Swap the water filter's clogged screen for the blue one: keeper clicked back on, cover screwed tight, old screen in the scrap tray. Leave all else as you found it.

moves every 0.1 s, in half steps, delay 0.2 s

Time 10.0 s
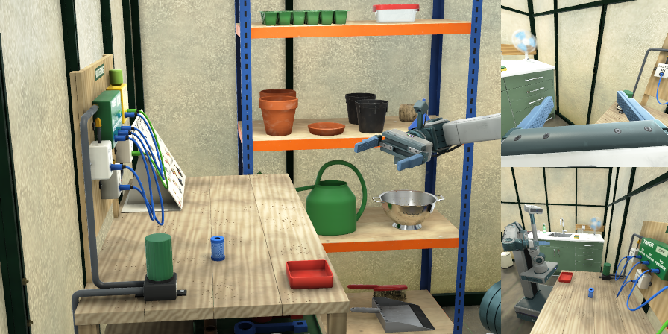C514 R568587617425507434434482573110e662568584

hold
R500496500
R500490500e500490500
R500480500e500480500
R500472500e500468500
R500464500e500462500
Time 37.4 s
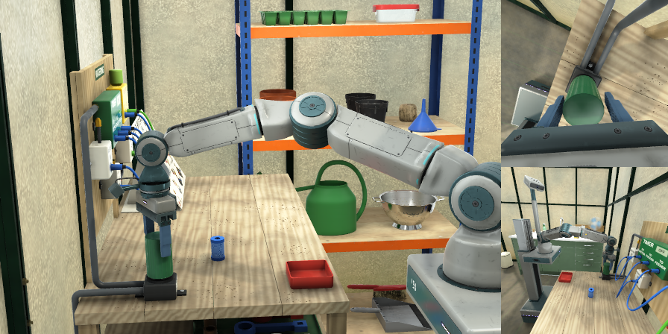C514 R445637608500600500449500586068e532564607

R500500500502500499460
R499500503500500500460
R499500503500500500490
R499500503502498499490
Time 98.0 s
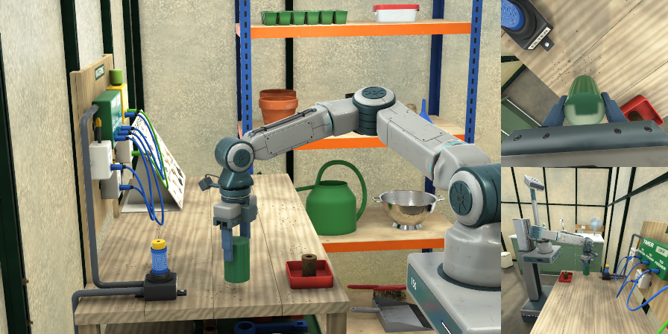C514 R488636611499600500557500582057e569562639

R416422495500528500500
R405434494500528500500
R396448494501528502500e411504432
R395460494503528501500e407518423
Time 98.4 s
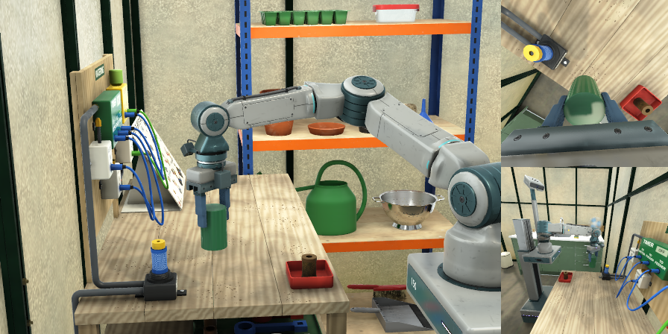C514 R475619610500600500571500571057e560557632

R403482495503526501500
R416500495501522502500
R445518498501516502500
R472528500503512501500
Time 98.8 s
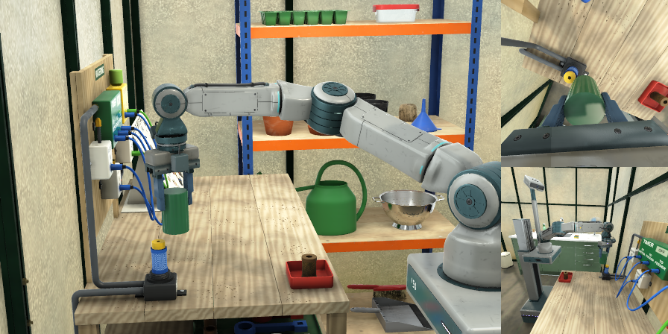C514 R451611609500600500584500554057e537561612

R491522504
R498510501500502500500
hold
hold
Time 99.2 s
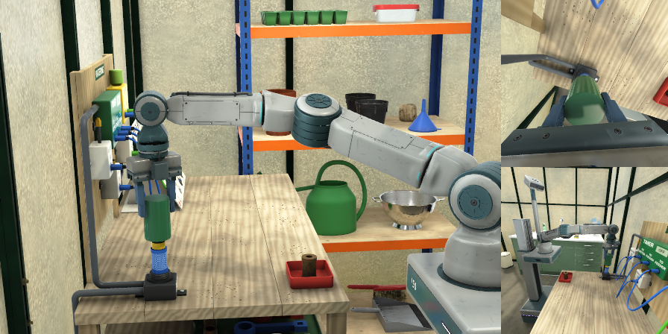C514 R446615608500600500588500547057e534564609

R501512502
R501528502
R500548500
R500558500
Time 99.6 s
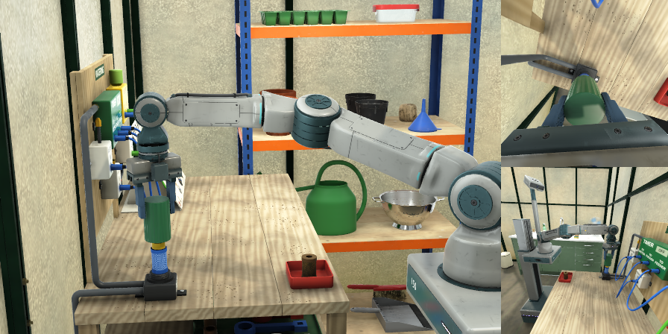C514 R446617609500600500588500547057e534565610

R502560499e502530516
R500554500
R500540500
R500528500
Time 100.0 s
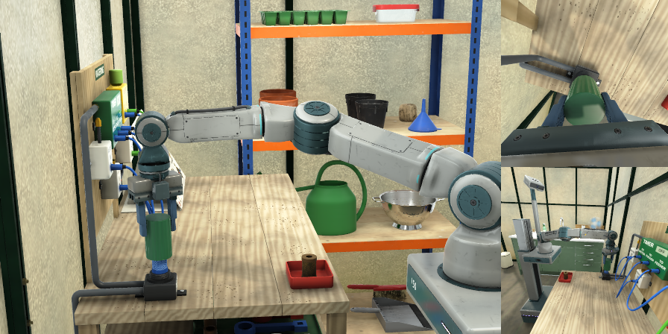C514 R446629609500600500588500547057e534571613

R500516500
R500512500
R502510499
R502508499
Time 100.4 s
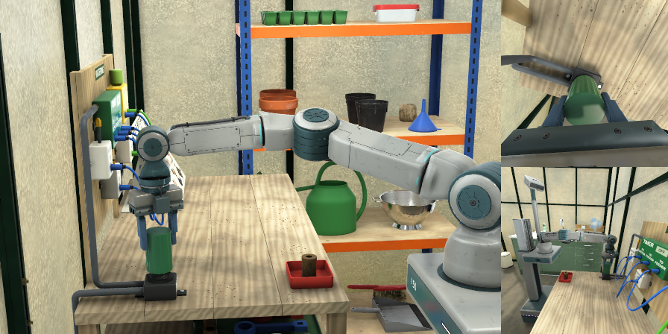C514 R446634609500600500588500547057e534573613

R501504502
hold
hold
R500504500500542500500
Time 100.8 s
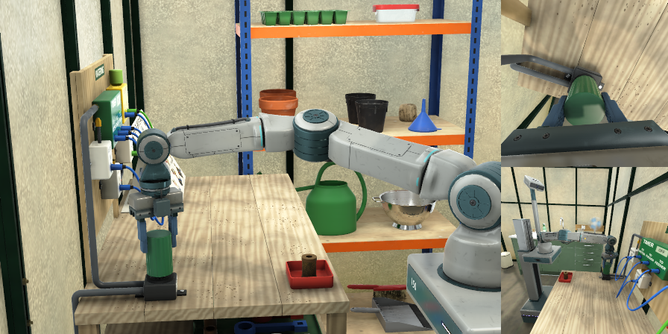C514 R446636608500600500588501547057e534573614

R500504500500584500500e499498498
R500504500500604500500
R500502500501606502500
R500502500501608502500e499492498
